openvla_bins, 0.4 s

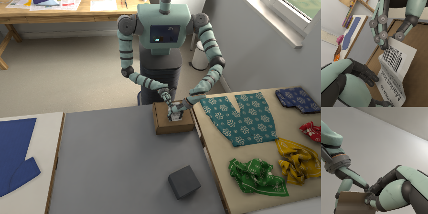R 63 -14 998, 44 80 -41, -42 -22 -88, 0, tips 13 35 104, 17 43 105, 4 44 104. L 86 63 977, -4 74 67, 99 -7 14, 40, tips 13 -13 105, 17 -66 105, 3 -66 105. Base. Camera 1704, 6 -59 -80

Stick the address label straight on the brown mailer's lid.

128 130 130 128 128 128 1 128 128 128 128 128 128 128 128 128 128 130 132 128 128 128 127 128 128 128 128 128 128 128 128 128 128 128 128
